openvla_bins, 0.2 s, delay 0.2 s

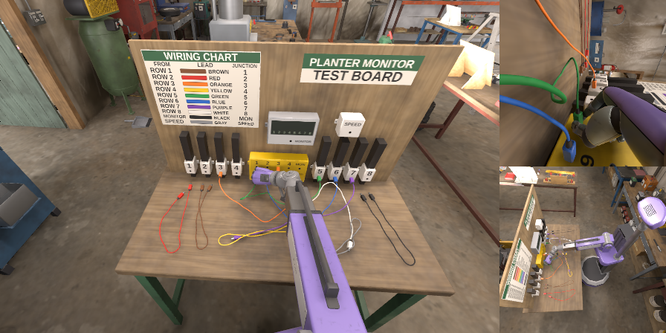R 37 54 1086, -10 -8 99, -99 -3 -11, 0, tips 23 42 120, 15 64 122, 7 32 70, -8 29 64, -17 31 56. Base. Camera 1692, 0 -74 -67

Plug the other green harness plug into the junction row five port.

128 127 129 128 138 118 1 128 128 128 128 128 128 128 128 128 128 128 128 128 128 128 128 128 128
